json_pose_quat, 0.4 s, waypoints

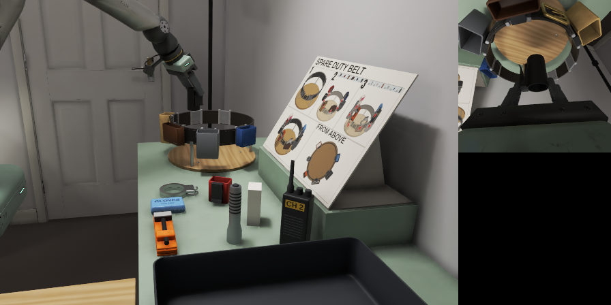R 622 317 236, 52 23 -82, -40 92 0, 52. Camera 448 -888 434, 22 92 -32, 97 -23 2
{"arm": {"position": [0.622, 0.317, 0.236], "rotation": [0.294, -0.195, 0.934, 0.062], "gripper": 0.052}}

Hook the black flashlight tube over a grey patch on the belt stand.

{"arm": {"position": [0.635, 0.425, 0.240], "rotation": [0.299, -0.138, 0.943, 0.044], "gripper": 0.042}}
